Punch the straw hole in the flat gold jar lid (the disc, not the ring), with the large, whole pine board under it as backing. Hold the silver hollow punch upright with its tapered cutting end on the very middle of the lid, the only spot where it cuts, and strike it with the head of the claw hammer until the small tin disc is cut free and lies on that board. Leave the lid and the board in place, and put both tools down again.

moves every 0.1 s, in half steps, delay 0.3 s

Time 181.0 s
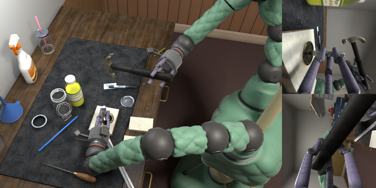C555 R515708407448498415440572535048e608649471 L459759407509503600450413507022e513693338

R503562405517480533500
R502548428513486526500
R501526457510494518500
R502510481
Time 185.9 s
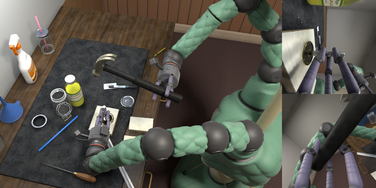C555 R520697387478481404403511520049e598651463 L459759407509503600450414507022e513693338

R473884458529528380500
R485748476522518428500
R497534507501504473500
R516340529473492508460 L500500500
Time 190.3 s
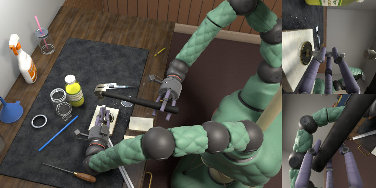C555 R519720383465500406417547531048e594654461 L459757407509503600450414507022e514690338

hold
R505494505496500509500 L504500499
R506494511488500511500 L504506501
R507496515480500512500 L502510502
R507496517478500515500 L502512502
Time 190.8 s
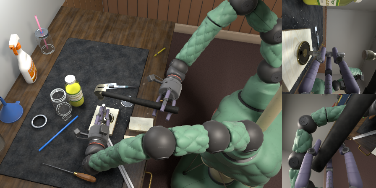C555 R519720382465500406417547530048e594654461 L459756407509503600450414507022e514690338

R509496516476500513500 L502510500
R509494514480500512500 L504508499
R508494511486500511500 L504504499
hold
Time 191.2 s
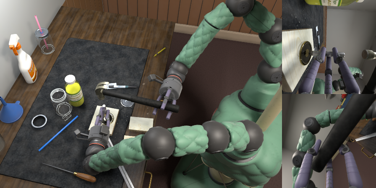C555 R519720385465488407416547525048e590658463 L459758408509503600450414507022e513692338

hold
hold
hold
R509436502499496535500
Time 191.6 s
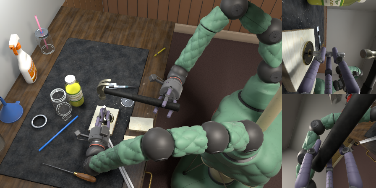C555 R520720386465479409415548521048e587661463 L459759407509503600450414507022e513692338

R513380505494494560500
R516342509491492577500
R518350509490494573500
R516384507491494557500
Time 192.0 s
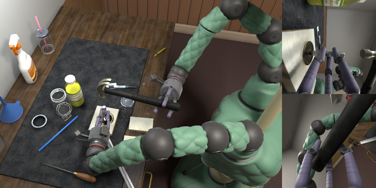C555 R521716386467476409412544520048e589659463 L459759407509503600450414507022e513692338

R511440504497498533500
R495596497506504478500
R482758491517510421500
R475874487521514380500
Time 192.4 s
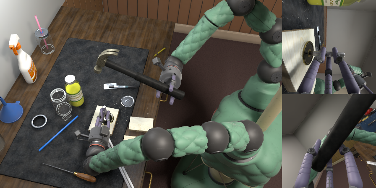C555 R523694388482462409402510515048e593655462 L459759407509503600450414507022e513693338

R477900486523514371500
R487720495518508435500
R499492506497498486460
R513308512478490521460
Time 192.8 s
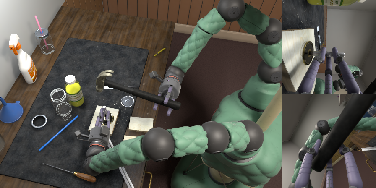C555 R519733386465479409416550521049e577673464 L459759407509503600450414507022e513693338

R523232512475486546460
R532232508480490563460
R536270505484492564490
R531318502489494557490
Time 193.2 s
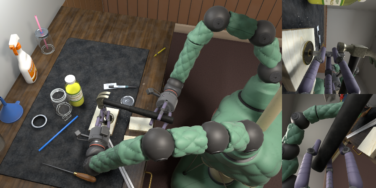C555 R517733387466479408413544522048e581668464 L459759407509503600450414507022e513693338

R523366502493496546490
R508492498499500506500
R491670494510506449500
R477824488520510398500
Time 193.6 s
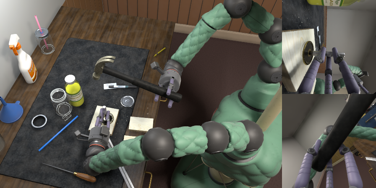C555 R522697388479463410403516516048e593656462 L459759407509503600450414507022e513693338

R475896487523512373500
R484830491522510398500
R490600502511504473500e456546507
R502412510488496490460
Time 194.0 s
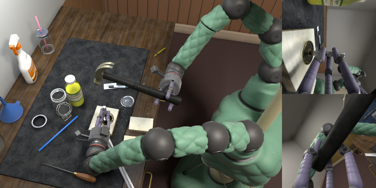C555 R519724386467475409413546519048e580670463 L459759407509503600450414507022e513693338

R505342513482494512460
R504364509484496509460
R507438505492498502490
R504476501496500499490
